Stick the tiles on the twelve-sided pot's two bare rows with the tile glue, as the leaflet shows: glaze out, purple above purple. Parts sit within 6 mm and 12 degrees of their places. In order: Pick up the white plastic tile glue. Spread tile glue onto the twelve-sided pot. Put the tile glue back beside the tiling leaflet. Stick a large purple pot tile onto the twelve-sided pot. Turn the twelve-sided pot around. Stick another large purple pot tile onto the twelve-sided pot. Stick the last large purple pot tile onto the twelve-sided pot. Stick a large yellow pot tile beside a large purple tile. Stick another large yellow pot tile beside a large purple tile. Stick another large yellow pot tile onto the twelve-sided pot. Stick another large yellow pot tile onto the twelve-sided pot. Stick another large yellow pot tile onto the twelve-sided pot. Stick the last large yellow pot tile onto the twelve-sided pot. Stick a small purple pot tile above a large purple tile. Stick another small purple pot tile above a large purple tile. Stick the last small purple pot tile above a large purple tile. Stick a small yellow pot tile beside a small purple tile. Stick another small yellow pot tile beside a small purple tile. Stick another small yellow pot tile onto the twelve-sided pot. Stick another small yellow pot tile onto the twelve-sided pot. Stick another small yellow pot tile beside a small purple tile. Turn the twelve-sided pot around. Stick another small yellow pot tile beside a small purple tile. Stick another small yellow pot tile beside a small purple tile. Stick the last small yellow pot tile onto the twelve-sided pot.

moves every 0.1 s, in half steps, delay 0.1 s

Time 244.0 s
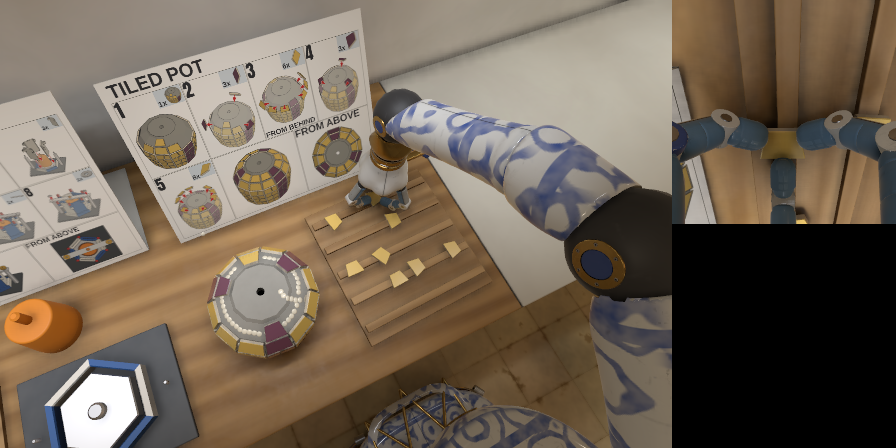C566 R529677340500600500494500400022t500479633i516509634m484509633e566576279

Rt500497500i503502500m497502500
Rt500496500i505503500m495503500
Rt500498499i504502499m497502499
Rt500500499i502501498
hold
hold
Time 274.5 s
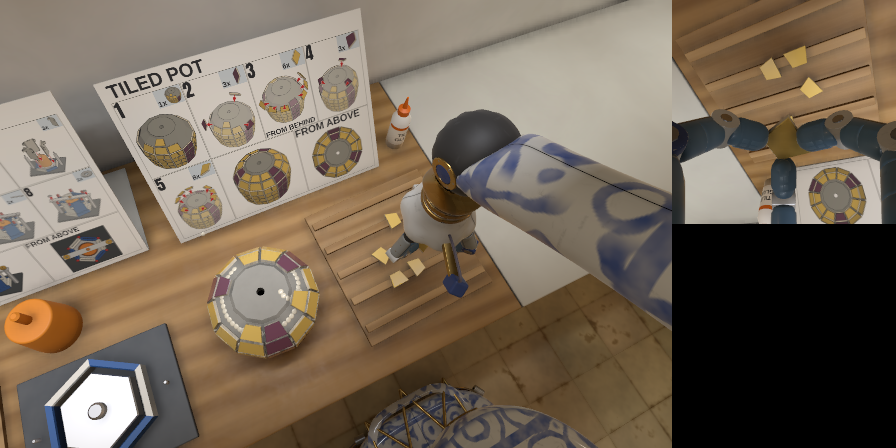C566 R537635301507599509408503539022t500480633i516509632m484509633e571540233

R388496451505488496500i495497497m506496496
R386500450503488495500i494496496m507495495
R384502449503488495500t500504498i496498498m505497497
R387506448507490492500
R389510449512490491500t500504497i496497497m506496496e429528488
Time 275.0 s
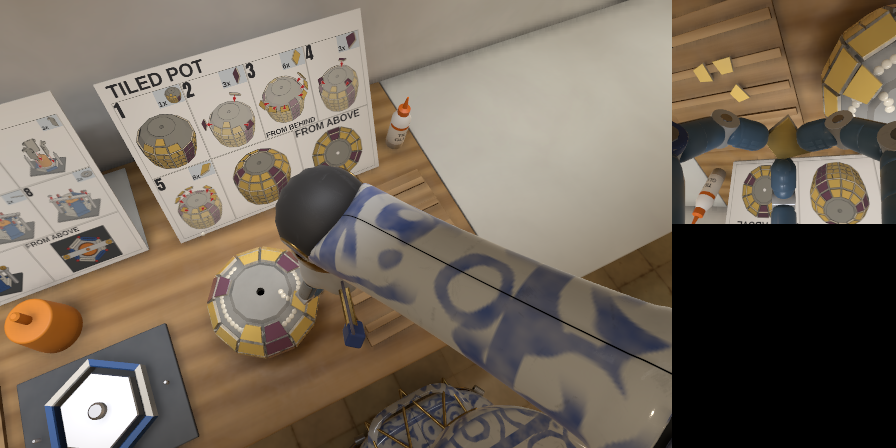C566 R507634288512598513405507530022t500480633i516509632m484509633e560543232

R390520447517488486500m505496496
R391530448522488480500i495497497m506496496
R398538452527490476500t500505497m507496495
R408540455530490475500i494496496
R430534465525492480500
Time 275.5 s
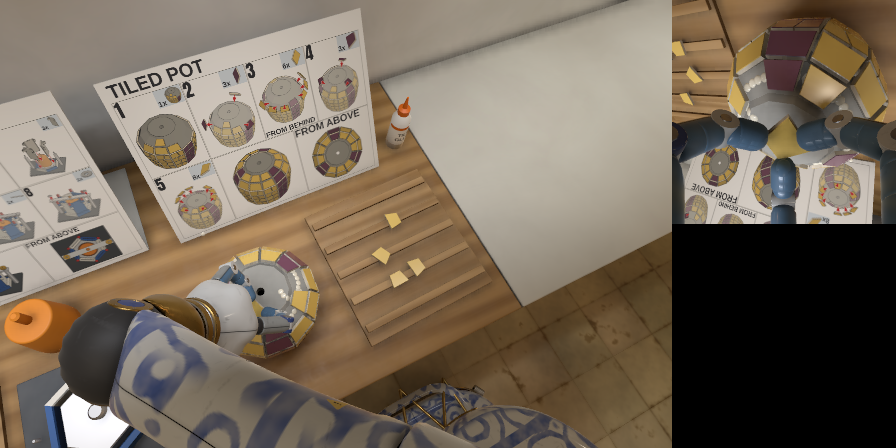C566 R482640277525592530405518523022t500479632i516509632m484509633e536556228

R455522477517496486500
R480510491
hold
hold
hold
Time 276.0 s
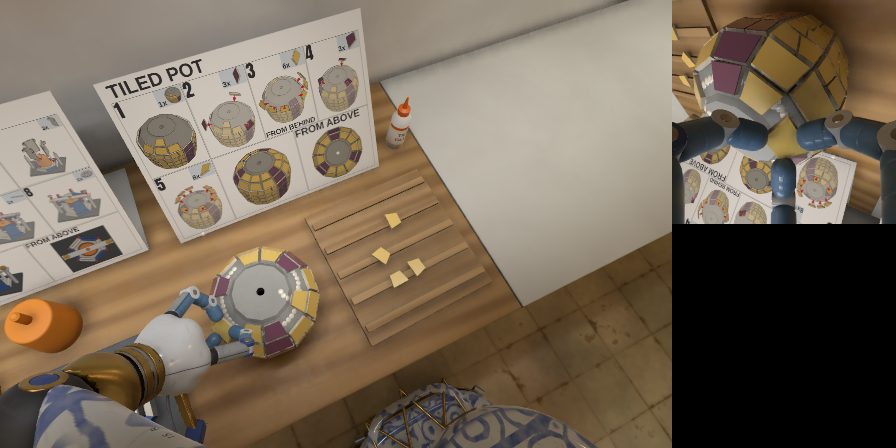C566 R471645272534584542406526523022t500479632i517509632m484509632e524567223

R503506504
R507514508
R508518511
R509520512
R508516509
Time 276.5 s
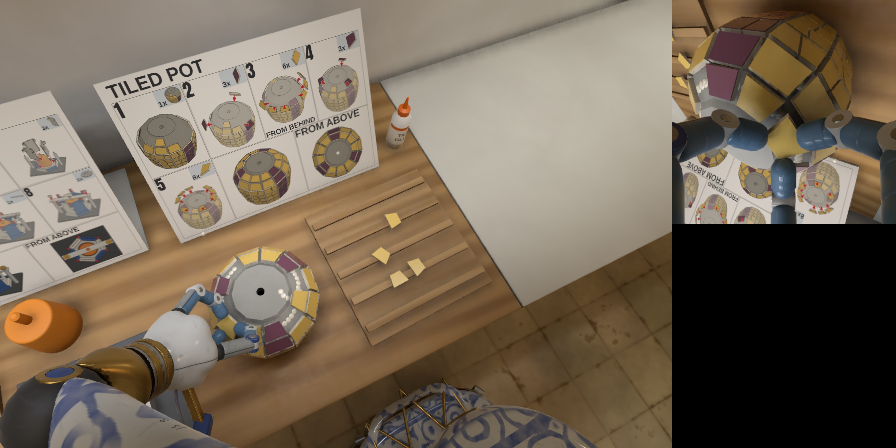C566 R472648273533584542406526523022t500479632i517509632m484509632e524567224

R504510505
R502504501
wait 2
Rt500503499i497498498m503497498
Rt500500501i499500500m501500500
Rt500499500i501500500m499501500
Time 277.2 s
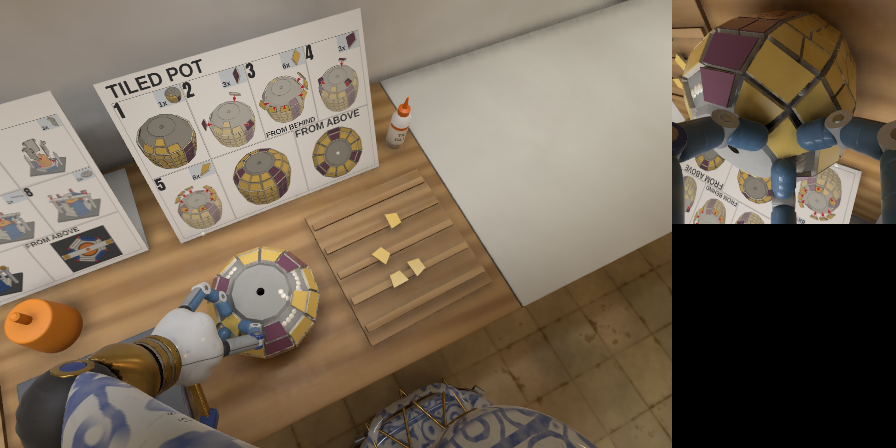C566 R473650275533584542406526523022t500479632i517509632m484509632e524567224

Rt500498500i502501500m498501500
Rt500497500i503501500m497501500
Rm498501500
Rt500497501i502501501
Ri502501501
hold
Ri502502501
Rt500498501
hold
Ri501501500
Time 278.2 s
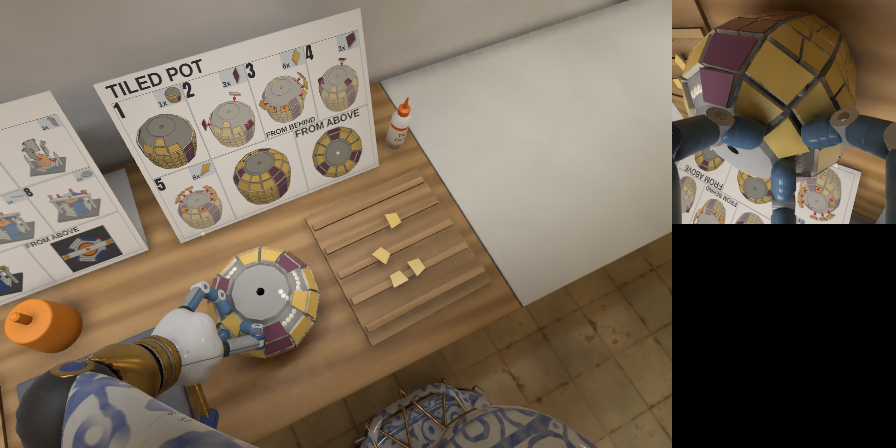C566 R473650275533584542406526523029t500476632i520511633m482510633e524567224

R500498500t500496501i503502500m498501500
R497492496t500496501i504502500
R500480496t500496500i502501500
R509466500499500502500t500501500m498502500
R529454514493500505500t500503500i499500500
R553446532489498508500
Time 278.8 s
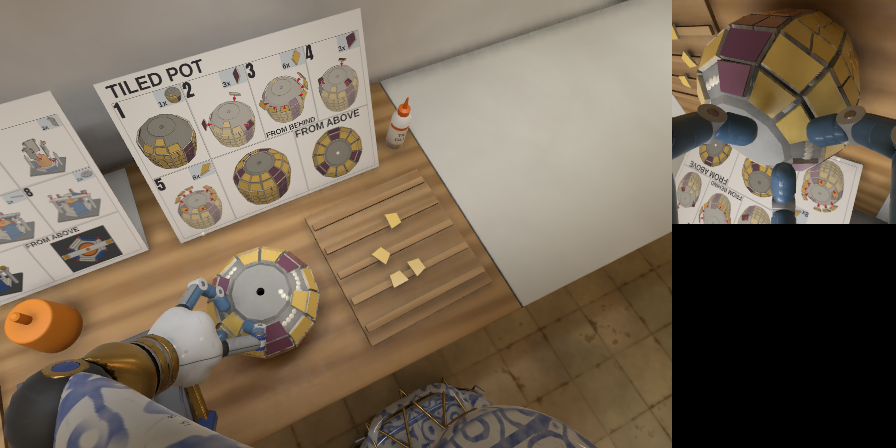C566 R474645274532585541406525522035t500473633i523512633m479512633e526565224

R575448547485498510500
R588458556482500511500
R595472563482500511500
R601486566482498511500
R602496567482498511500
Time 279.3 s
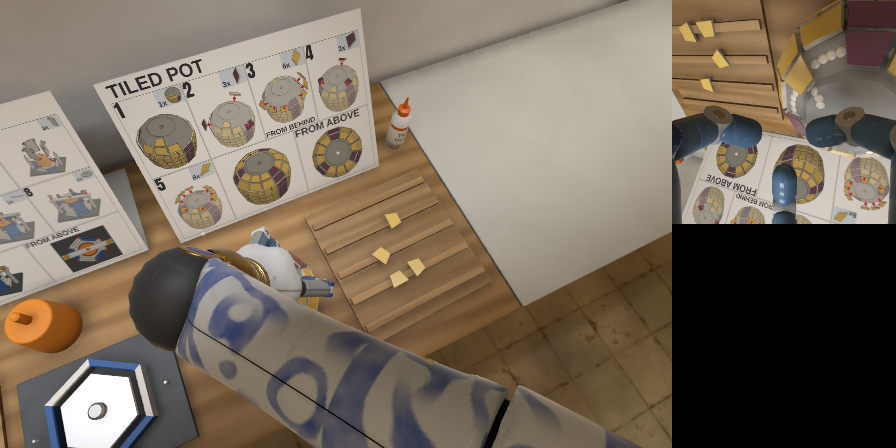C566 R496634288523593529403518518034t500475633i522512632m479513633e545550230

R601504566482498511500
R593522559482500511500
R581548552484500512500
R567572544484498512500
R557592537482498511500
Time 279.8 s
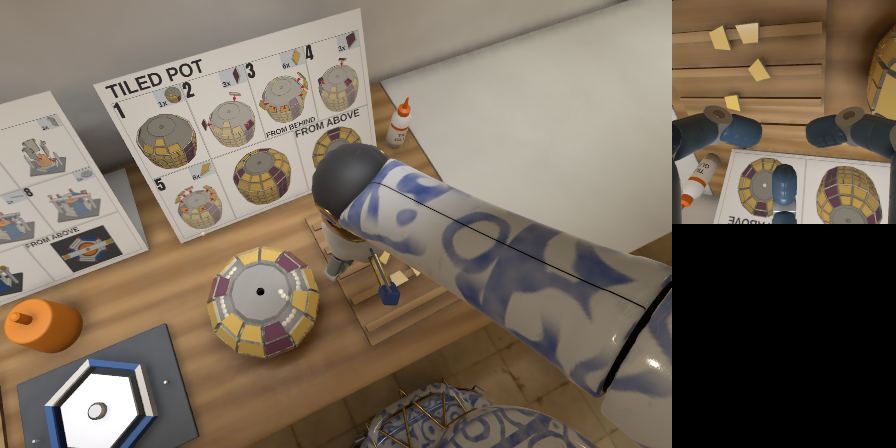C566 R519642303511598515401509514034t500475633i522512632m479513633e560545237

R550600533484498512500
R545598530486498513500
R537580523487498511500
R528556516492498507500e502524538
R514530508495500504500e498514520
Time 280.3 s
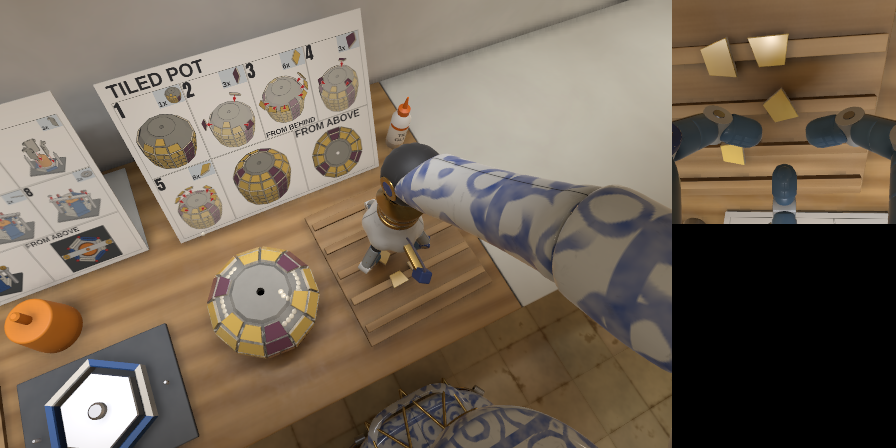C566 R531665310502600501401501512034t500475633i522512632m479513633e561552253

R505512503
hold
hold
hold
R500508500
R500518500
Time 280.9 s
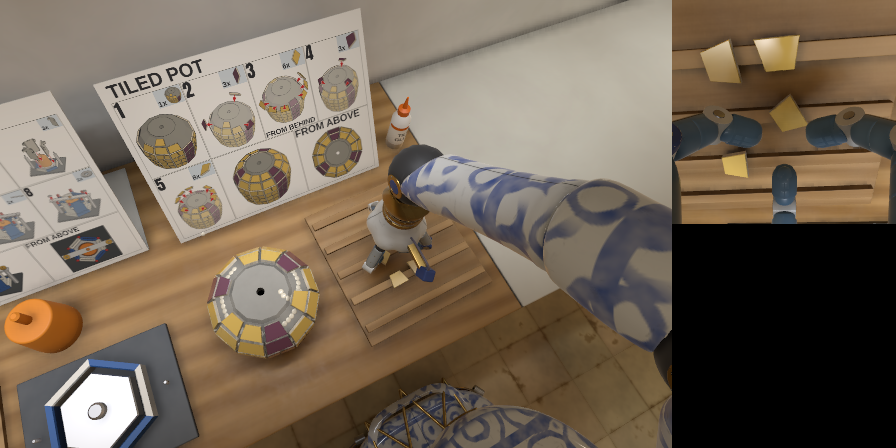C566 R532668311500600500401500512034t500475633i522512632m479513633e561554255

R498530499
R498536499
R500532500
R500524500
hold
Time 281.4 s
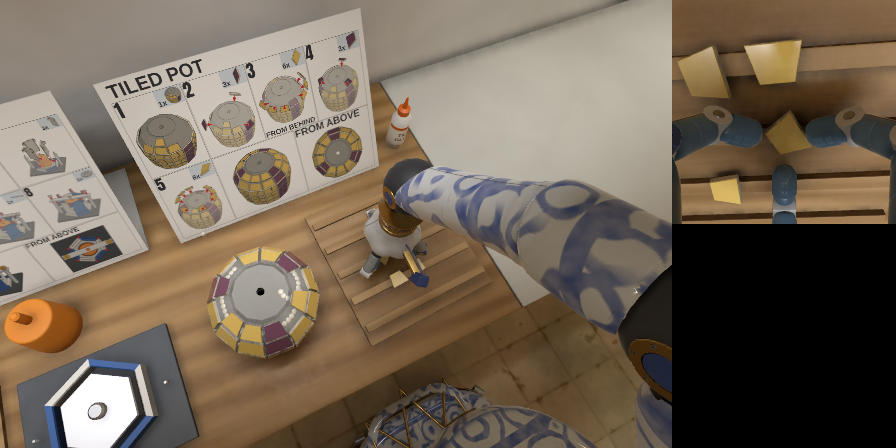C566 R532676311500600500401500512034t500475633i522512632m479513633e559557259

R500502500
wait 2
Rt500503500i498499500m502498500
Rt500505500i496498500m504497500
Ri496498500m504497500
Rt500504500i496498500m504498500
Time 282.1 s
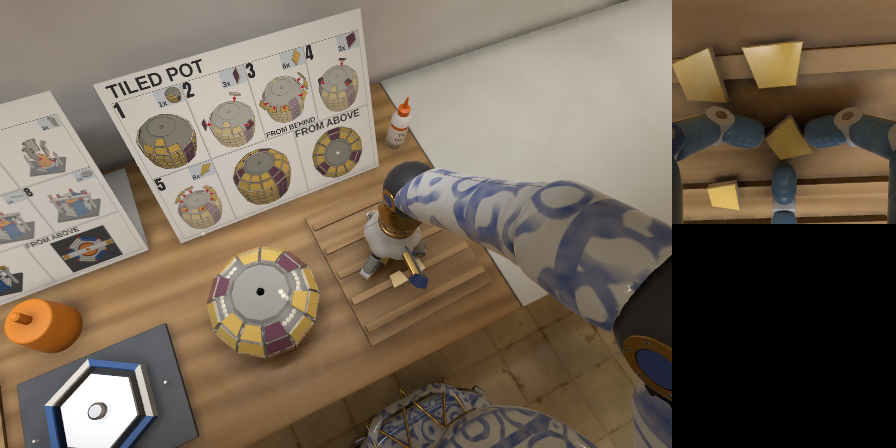C566 R532677311500600500401500512030t500477633i520511633m480511633e559558259

Rt500503500i496498500m505498500
Rt500503500i496498500m505498500
Rt500499500i499500500m501500500
Rt500501498i497498498m503498497
Rt500503497i494497496m506496495
